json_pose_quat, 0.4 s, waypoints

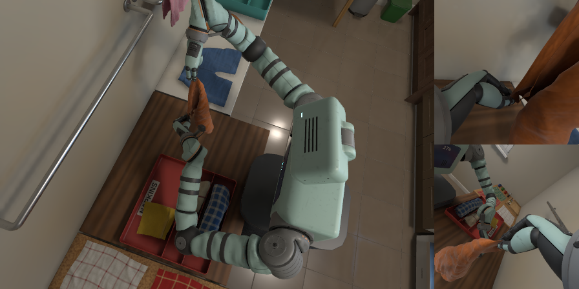R 488 -176 381, 0 9 -100, 1 100 9, 0, tips 13 34 105, 17 40 105, 5 37 105. L 506 -145 159, -3 -88 -47, -100 0 7, 0, tips 12 -36 104, 19 -40 105, 2 -37 105. Base. Camera 315 278 1024, 4 -38 -92, -95 -31 8
{"right": {"position": [0.488, -0.176, 0.381], "rotation": [0.001, 0.005, 0.999, 0.045], "gripper": 0.000, "thumb": [0.013, 0.034, 0.105], "index": [0.017, 0.040, 0.105], "middle": [0.005, 0.037, 0.105]}, "left": {"position": [0.506, -0.145, 0.159], "rotation": [0.382, 0.619, -0.595, 0.342], "gripper": 0.000, "thumb": [0.012, -0.036, 0.104], "index": [0.019, -0.040, 0.105], "middle": [0.002, -0.037, 0.105]}, "base": [0.000, 0.000, 0.000]}

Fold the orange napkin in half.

{"right": {"position": [0.488, -0.193, 0.379], "rotation": [0.012, 0.013, 0.998, 0.068], "thumb": [0.015, 0.055, 0.096], "index": [0.016, 0.027, 0.098], "middle": [0.004, 0.031, 0.102]}, "left": {"position": [0.505, -0.124, 0.171], "rotation": [0.353, 0.646, -0.614, 0.286], "thumb": [0.015, -0.055, 0.096], "index": [0.015, -0.026, 0.099], "middle": [0.004, -0.031, 0.101]}}
